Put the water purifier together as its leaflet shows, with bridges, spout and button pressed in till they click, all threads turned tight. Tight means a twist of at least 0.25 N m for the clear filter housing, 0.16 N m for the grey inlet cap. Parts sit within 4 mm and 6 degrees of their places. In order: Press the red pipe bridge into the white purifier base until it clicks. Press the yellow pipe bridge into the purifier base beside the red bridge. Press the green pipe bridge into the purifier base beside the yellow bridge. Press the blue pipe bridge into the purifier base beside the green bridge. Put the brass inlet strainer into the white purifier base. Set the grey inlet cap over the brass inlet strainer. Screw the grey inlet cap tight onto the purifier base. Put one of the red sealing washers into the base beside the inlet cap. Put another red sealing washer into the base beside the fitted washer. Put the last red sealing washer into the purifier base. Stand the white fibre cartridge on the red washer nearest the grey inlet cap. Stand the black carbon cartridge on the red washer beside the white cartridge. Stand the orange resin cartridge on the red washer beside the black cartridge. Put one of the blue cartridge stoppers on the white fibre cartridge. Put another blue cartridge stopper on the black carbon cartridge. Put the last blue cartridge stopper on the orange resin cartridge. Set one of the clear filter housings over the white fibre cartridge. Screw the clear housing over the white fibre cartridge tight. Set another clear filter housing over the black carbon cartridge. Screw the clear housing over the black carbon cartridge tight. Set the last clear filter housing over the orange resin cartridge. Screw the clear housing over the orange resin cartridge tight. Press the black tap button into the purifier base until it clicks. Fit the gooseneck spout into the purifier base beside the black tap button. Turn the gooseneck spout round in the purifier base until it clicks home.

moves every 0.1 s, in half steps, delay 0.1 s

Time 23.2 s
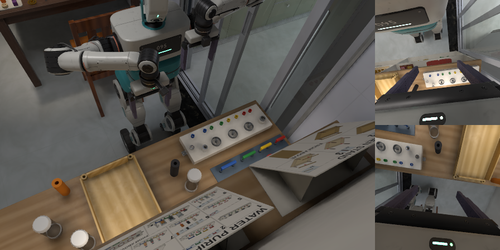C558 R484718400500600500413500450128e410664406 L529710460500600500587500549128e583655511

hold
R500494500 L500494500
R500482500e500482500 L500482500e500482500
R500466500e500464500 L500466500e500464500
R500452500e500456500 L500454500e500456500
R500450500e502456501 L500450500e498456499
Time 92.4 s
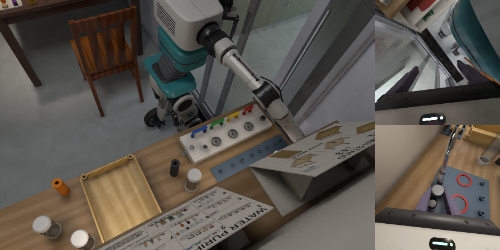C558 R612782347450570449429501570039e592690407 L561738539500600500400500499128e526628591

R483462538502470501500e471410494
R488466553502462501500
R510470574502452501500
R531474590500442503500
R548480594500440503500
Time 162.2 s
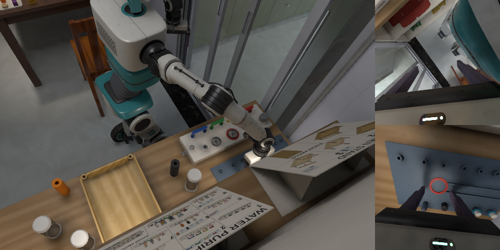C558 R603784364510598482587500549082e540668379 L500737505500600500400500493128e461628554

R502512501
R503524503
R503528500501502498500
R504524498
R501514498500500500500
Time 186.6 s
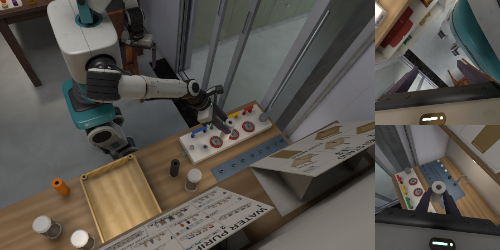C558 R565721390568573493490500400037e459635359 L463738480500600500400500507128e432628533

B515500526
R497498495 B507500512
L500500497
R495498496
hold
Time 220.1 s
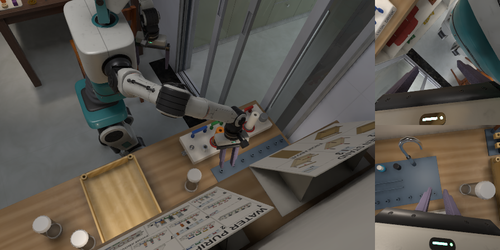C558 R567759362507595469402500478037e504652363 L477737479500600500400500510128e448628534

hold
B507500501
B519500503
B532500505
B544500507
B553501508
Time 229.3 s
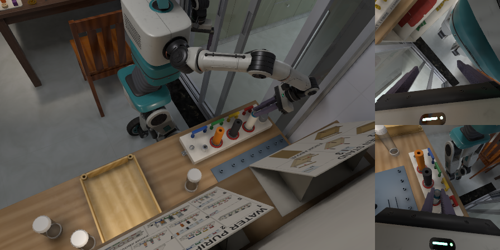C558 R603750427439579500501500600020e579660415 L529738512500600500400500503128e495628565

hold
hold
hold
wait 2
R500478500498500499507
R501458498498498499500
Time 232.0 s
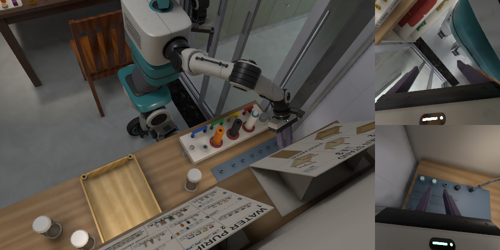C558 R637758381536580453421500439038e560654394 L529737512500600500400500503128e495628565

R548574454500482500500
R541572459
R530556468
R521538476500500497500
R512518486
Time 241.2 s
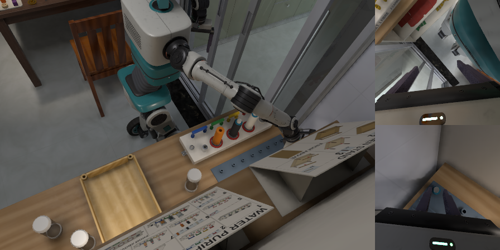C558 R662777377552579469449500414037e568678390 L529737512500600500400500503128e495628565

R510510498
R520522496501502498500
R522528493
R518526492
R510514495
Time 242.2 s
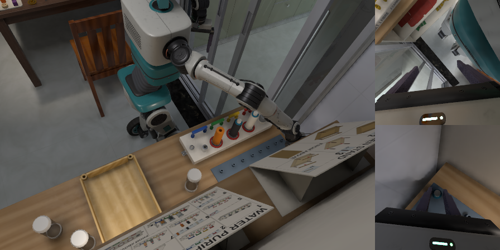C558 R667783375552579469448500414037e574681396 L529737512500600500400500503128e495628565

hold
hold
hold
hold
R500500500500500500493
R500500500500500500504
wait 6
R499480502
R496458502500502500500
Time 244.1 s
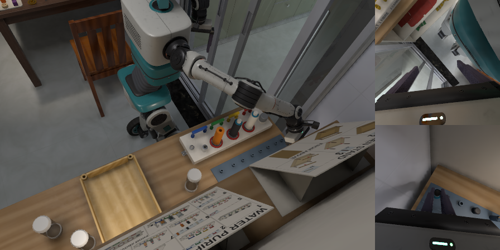C558 R658765379544579458431501428020e567673391 L529738512500600500400500503128e495628565

R411444521499552502500
R399460519500552503500
R392472518500552503500
R391478517499550502500
R391480520499550502500
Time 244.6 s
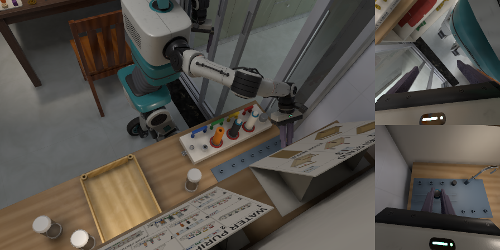C558 R632753385520580443405501467020e563661392 L529738512500600500400500503128e495628565

R389480518502550501500
R389480518502550501500
R390480521499550502500
R388480523497550503500
R390480524500550503500
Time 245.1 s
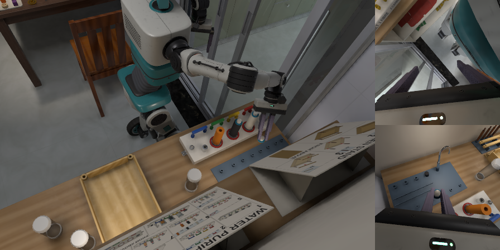C558 R603747391494580440401501512020e558654392 L529737511500600500400500503128e495628565

R390482524502550501500
R390480524499550502500
R390480524499550502500
R395480524500548503500
R407482523500544503500
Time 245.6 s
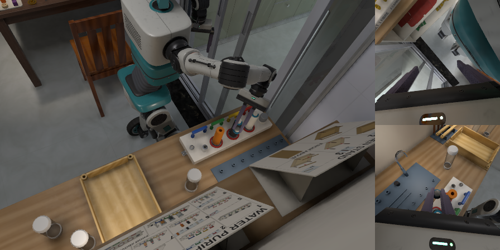C558 R574742397468580449416501554020e550648390 L529738512500600500400500503128e495628565

R426486518499534502500
R449490514499524502500
R475496508502514501500
hold
R500500500
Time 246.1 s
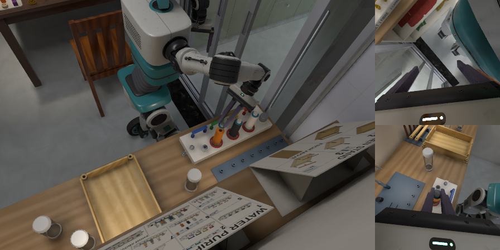C558 R560739401457580458430500572020e542643389 L529737512500600500400500503128e495628565

hold
R500502500
R500516500
R501534498499500502500
R501540498
R503540500498498499500
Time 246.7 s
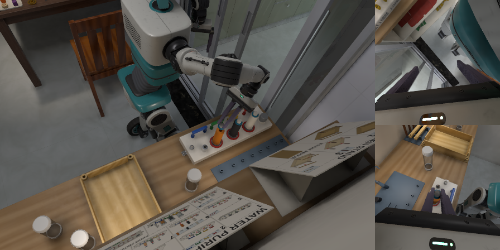C558 R559743401456579458431500572020e544645389 L529737512500600500400500503128e495628565

R500534500
R499528502
R500516500
hold
hold
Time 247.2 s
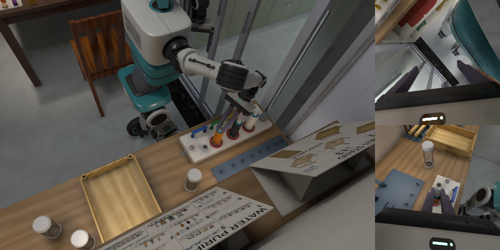C558 R560750401457579456430501571020e549650388 L529737512500600500400500503128e495628565

R500506500500500500510
R500502500
R500500500
hold
hold
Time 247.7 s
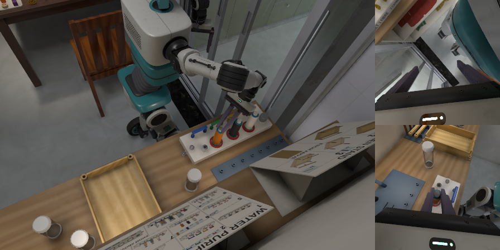C558 R560750401456578456430501571029e549650388 L529738512500600500400500503128e495628565

hold
hold
hold
R504484498501494498540
R508472494504486498540
R512474486508478497540
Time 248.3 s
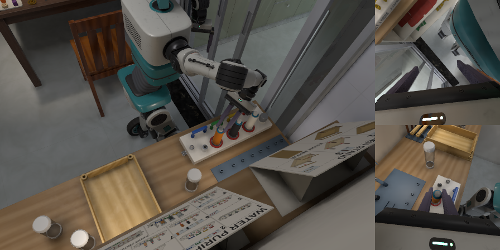C558 R561747400459580455426501568030e546647388 L529737512500600500400500503128e495628565

R517482480512470495540
R521486479514466493532
R521486481514466496500
R521486481514466496500
R523486480514464493500
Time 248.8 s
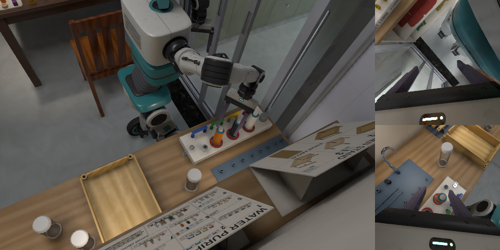C558 R565743396475586456411498545074e535643386 L529737512500600500400500503128e495628565

R521486481514466493500e436508477
R520484483512466495500e435522471
R521486481514466496500e436534467
R520486483514466496500e440534472
R516488485510472495500e449532477
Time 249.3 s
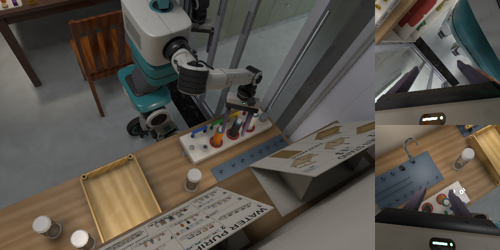C558 R571739390494593463401499513074e518646380 L529737512500600500400500503128e495628565

R511492491507480495500e462534480
R507496495504490498500e482522487
hold
R500500500
hold
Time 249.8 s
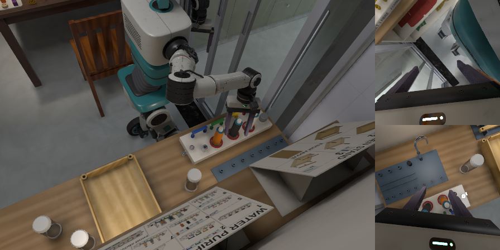C558 R573737388501594467400501501074e509653376 L529737512500600500400500503128e495628565

B499500500
B493500500
B481500500
B468500500
B456500501
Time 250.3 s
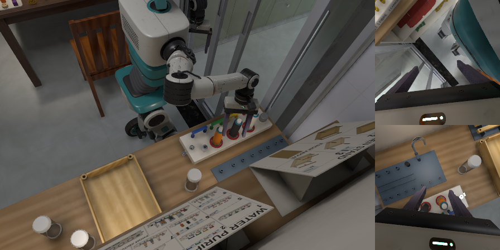C558 R569737386500594467400501501074e507653374 L525738509500600500400500503128e492628563

B447500501
B441500501
B439500501
B439500501
B442500500
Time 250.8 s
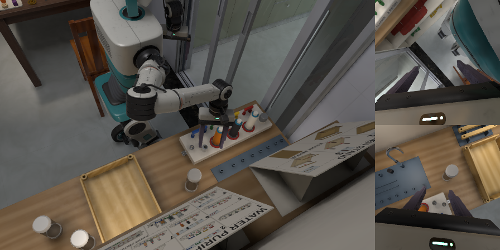C558 R543737371501594467400501501074e482653360 L498737493500600500400500503128e467628548

B448500500
B458500500
B469500501
B482500501
hold
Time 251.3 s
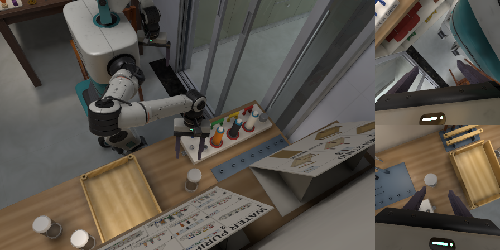C558 R522737358501594467400501500074e460653346 L477737481501600500400501502128e445628535

hold
R507506498503492503500 B500500500
R508510491507482504500
R510514485510474503500
R514516483512468505500
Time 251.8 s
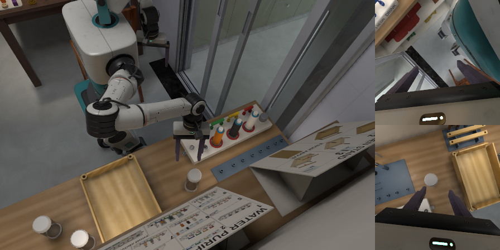C558 R523738357502596470400499491074e457654345 L477737481500600500400500502128e443628534

R516518485513466506500
R514518483513468506500
R514516483513468506500
R513516485513466506500
R515518486513466506500
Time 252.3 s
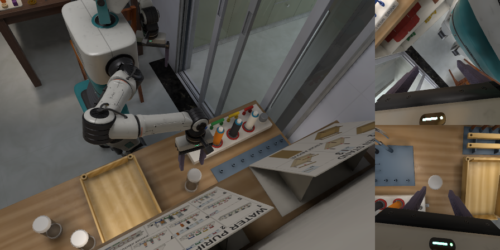C558 R527743352504599484408497461074e455658343 L477737481500600500400500502128e443628534

R514518483513466506500
R513516485513468506500
R513516485512468505500
R510514488510474503500
R506510490507480504500
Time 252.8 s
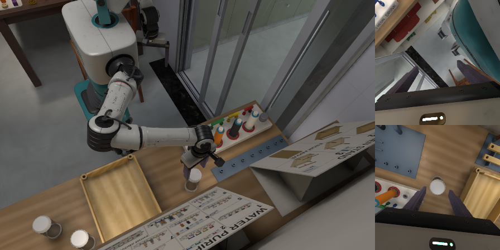C558 R531748348501600497424499435074e457664340 L477737481500600500400500502128e443628534

hold
hold
R502500501500500500500
R500500500
hold
R500502500
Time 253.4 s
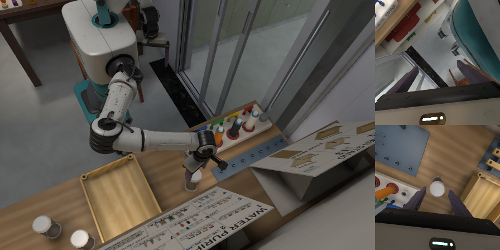C558 R531749347500600500429500430074e458665340 L477737481500600500400500502128e443628534

R502520501
R502538501
R500546500
R499540502e507514495
R499524502
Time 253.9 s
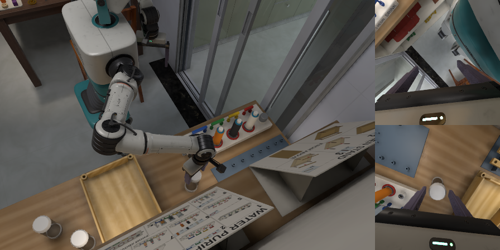C558 R531757347500600500429500430074e460667339 L477737481500600500400500502128e443628534

hold
hold
R500498500500500500460
R500500500500500500460
R500500500500500500460
R500500500500500500460
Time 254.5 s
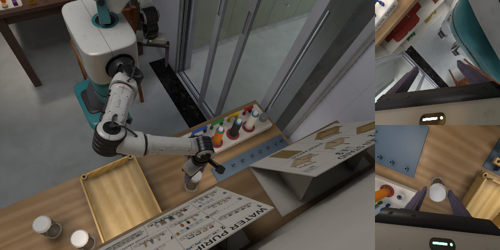C558 R531759348500600500429500430059e460668339 L477738481500600500400500502128e443628534

R500500500500500500490
R500500500500500500490
R500500500500500500490
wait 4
R503480503500502500500
R508462507500508500500
R520456520500524500500
R535456533500540500500
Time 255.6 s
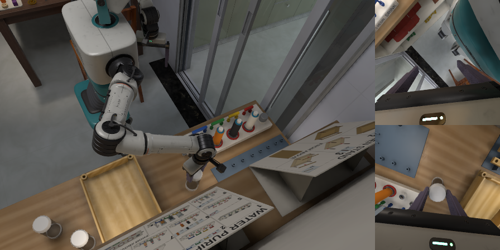C558 R532755348500600500427500432057e460667339 L477737481500600500400500502128e443628534

R547454543500554500500
R556448548500564500500
R558446552500566500500
R559446554501568498500e563512507
R559444554500568497500e564520508
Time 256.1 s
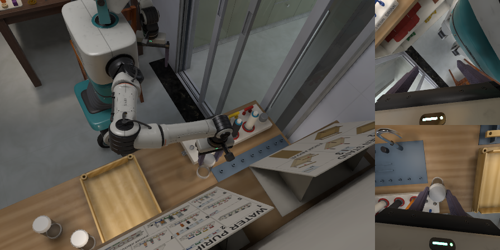C558 R545741360499600500403499476057e473666340 L477737481500600500400500502128e443628534

R558444552498568499500
R559444554500568500500
R556448551501564498500
R538464535500544497500
R520482517500522497500e532534509
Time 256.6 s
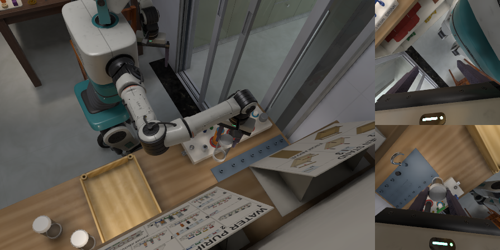C558 R561726374499600500408499538057e494674344 L477737481500600500400500502128e443628534

R511488509501512498500
R509490508500510500500
R509490508500510500500
R511490509500510500500
R508492507500512500500e516518512
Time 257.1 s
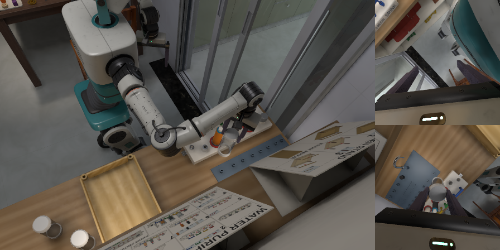C558 R564723378500600500415500552057e501682347 L477738481500600500400500502128e443628534

R506494502500512500500e506496505
R509490505500510500500
R511490512500510500500e505472507
R510490513498510499500e506476508
R509490511501510498500e500470506
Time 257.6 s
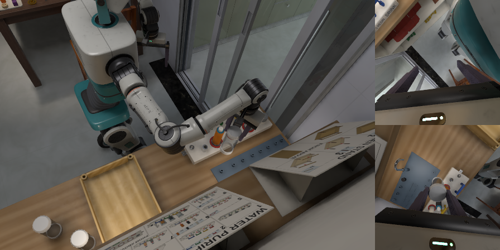C558 R567720379499600500421500561057e504680349 L477738481500600500400500502128e443628534

R514484512501514498500e497444510
R530470526500536500500e507402535
R546456542500554500500e520388559
R549454547498554499500
R541462538500544497500
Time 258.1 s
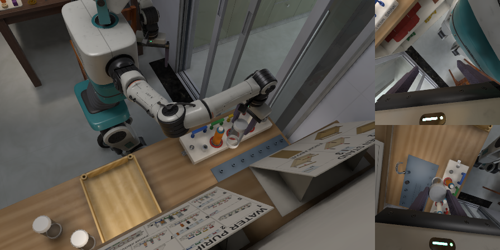C558 R573714386499600500440500580057e506661357 L477737481500600500400500502128e443628534

R527472523501532498500
R517482514501520498500
R509492508
R503496503500502500500
hold
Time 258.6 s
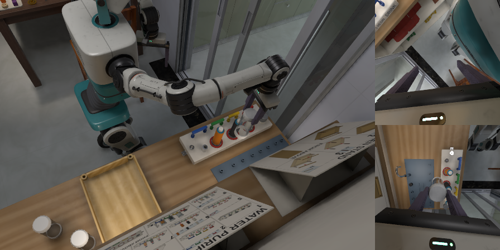C558 R580708392500600500463500593057e511652367 L477737481500600500400500502128e443628534

hold
B502500502
B511500512
B526501527
R505502507 B539501540
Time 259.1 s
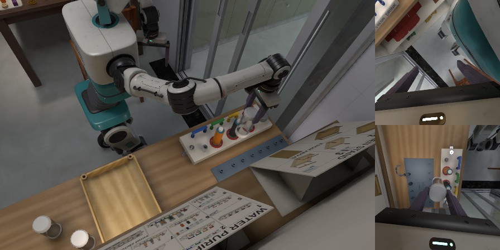C558 R582707395500600500462500592057e514652369 L478737482501600500400501501128e443628535

B543501543
B536501536
B520501520
R495496493
R495496490
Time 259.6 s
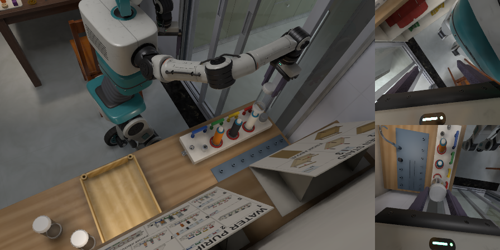C558 R605708428499600499450500587057e540652393 L490738501500600499401500488128e449628548

hold
hold
hold
hold
hold
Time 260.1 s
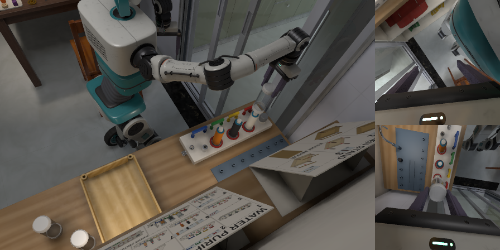C558 R604708427500600500450500587057e539652392 L489738500500600500401500488128e448628548

R500500500
hold
hold
R500506500
R502520501
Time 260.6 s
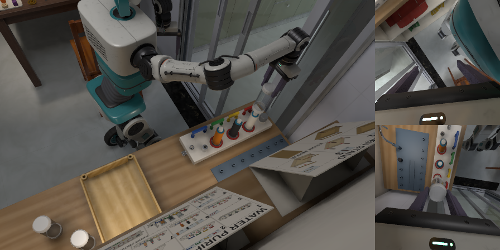C558 R604708427500600500450500587057e539652392 L489737500500600500401500488128e448628548

R503528503
R503526503501502498500
R502518501
hold
hold
